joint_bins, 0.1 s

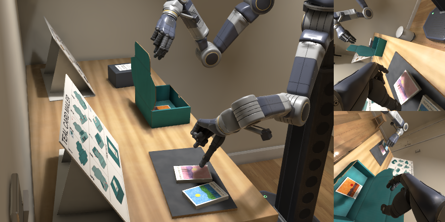R joints 7 44 -10 101 39 -104 -65, 538 -104 1086, 48 -8 -87, 15 99 -1, 47, tips 15 16 125, 24 77 126, 6 78 125, -10 40 66, -21 39 60. L joints 40 44 -7 60 53 -108 -131, 537 368 925, 49 -9 -87, 19 98 0, 62, tips 15 6 125, 15 -99 125, 6 -44 74, -9 -40 66, -21 -39 60. Torso joints 630. Base. Camera 937 1324 1544, -27 -86 -43, -96 28 3

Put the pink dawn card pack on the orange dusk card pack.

128 128 128 128 128 128 128 125 128 128 128 128 128 128 128 128 128 128 128 128 128 128 128 128 128 128 124 127 131 125 165 128 128 128 128 128 128 128 128 128 128 128 128 128 128 128 128 128 128 128
